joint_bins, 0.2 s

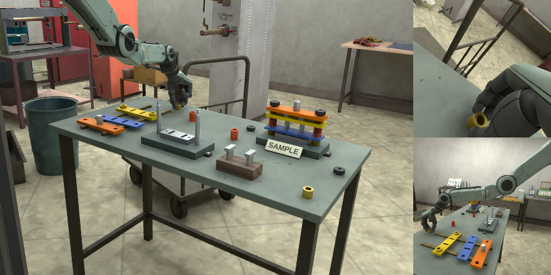R joints -56 42 40 -12 -46 19, 508 622 28, 0 0 -100, 74 67 0, 20, tips 20 35 148, 31 74 150, 8 74 150, -13 48 76. Torso joints 708. Base. Camera 218 -998 507, 24 90 -36, 97 -24 4

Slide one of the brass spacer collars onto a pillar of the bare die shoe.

128 123 147 131 114 124 11 128 129 128 128 127 128 128 127 128 128 129 126 128 128 128 128
